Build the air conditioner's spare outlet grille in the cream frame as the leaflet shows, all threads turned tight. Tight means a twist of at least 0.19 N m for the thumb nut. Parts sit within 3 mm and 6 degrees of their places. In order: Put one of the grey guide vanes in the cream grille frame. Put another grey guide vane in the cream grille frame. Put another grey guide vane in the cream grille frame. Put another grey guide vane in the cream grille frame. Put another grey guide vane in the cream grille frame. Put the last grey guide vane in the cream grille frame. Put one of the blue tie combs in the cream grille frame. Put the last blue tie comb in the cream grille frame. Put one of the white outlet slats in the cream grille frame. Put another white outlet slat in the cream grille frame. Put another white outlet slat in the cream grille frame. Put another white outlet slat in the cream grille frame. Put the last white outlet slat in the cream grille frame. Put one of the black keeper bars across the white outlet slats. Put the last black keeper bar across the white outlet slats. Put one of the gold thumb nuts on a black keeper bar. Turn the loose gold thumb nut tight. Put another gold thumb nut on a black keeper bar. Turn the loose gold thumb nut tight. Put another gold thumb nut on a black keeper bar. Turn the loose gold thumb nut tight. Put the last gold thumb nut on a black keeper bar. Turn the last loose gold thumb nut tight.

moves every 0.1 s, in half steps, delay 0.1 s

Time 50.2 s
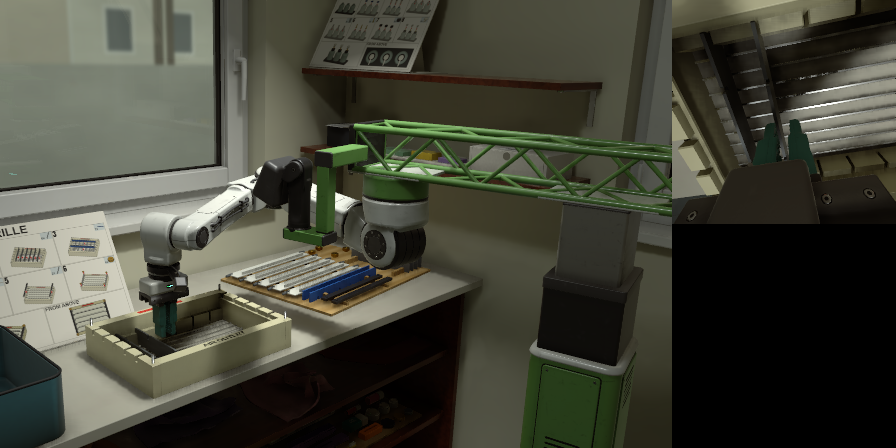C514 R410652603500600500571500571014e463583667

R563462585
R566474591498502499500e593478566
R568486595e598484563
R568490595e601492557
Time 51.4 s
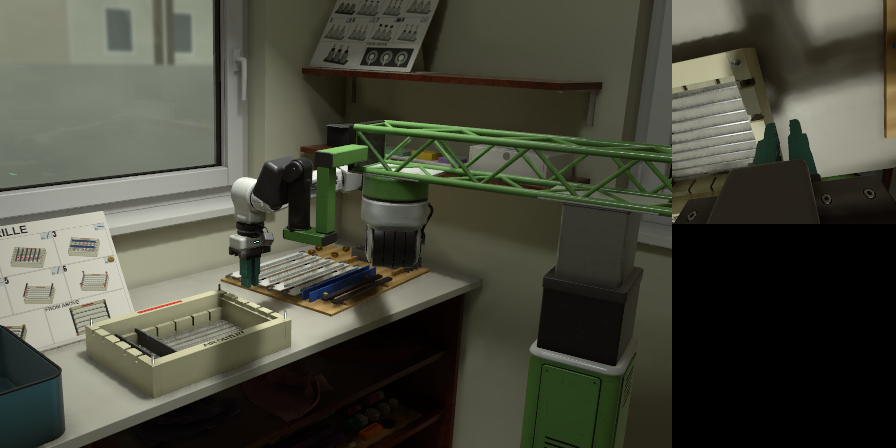C514 R451645661500600500571500570014e526578697

R569508593
R569508593e594512491
R568510595500498500500e588510486
R569510593e583510482
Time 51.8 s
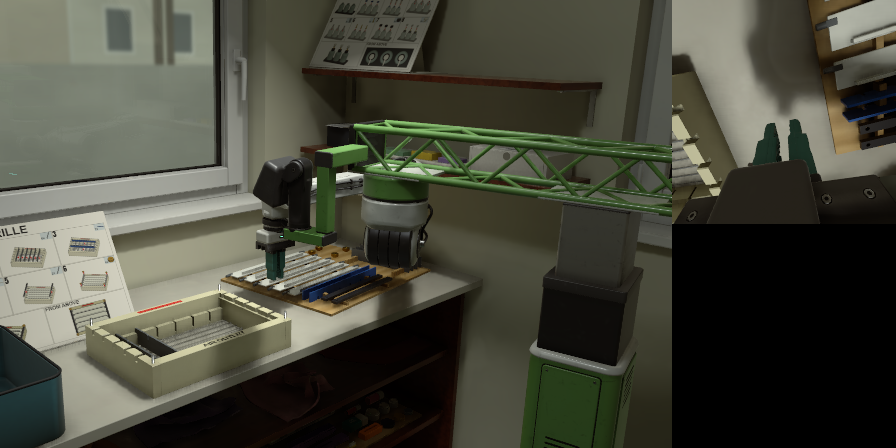C514 R466647681500600500570500571014e548581696

R569512593501498498500
R569512593503498500500
R568512592
R569512590500498500500e548512482
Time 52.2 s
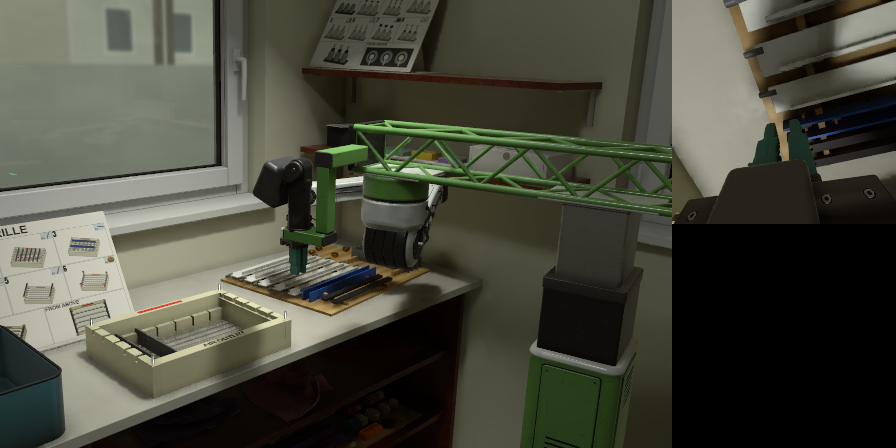C514 R480649701500600500569500572014e564584693

R568512592e542508482
R569512593501498498500e535512485
R569514593503496500500e531516486
R570514592e524512489
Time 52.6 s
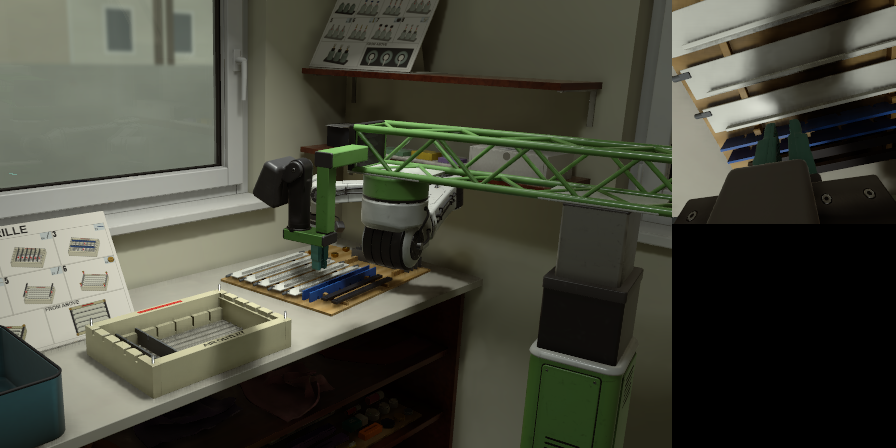C514 R495652721500600500568500573014e574587689

R570514592500498500500
R570512592500498500500
R570510592
R570510592501498498500e495510503
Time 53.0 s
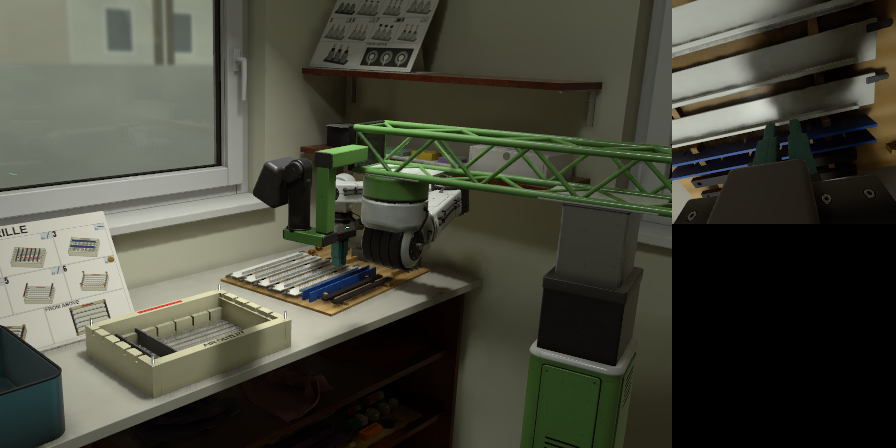C514 R510655740500600500567500575014e577590687

R570510592501496498500e485506509
R572508590e481510511
R573506588501496498500e474512513
R573502586e465512518
